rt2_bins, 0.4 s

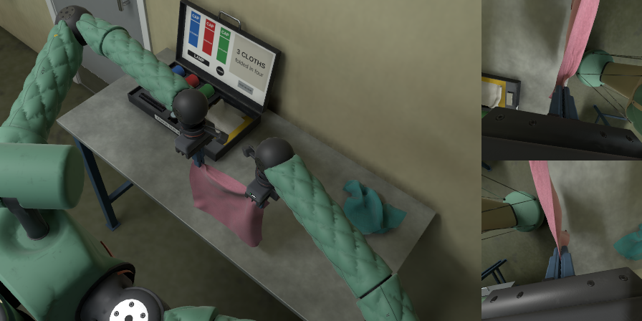R 507 -232 324, 0 9 -100, 100 -1 0, 2. L 509 -9 303, 0 -8 -100, -100 0 0, 2. Base. Camera -34 -569 1317, 49 37 -79, 64 -77 3

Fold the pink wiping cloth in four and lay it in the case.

0 128 128 128 128 128 128 246 128 128 128 128 128 128 247 128 128 128
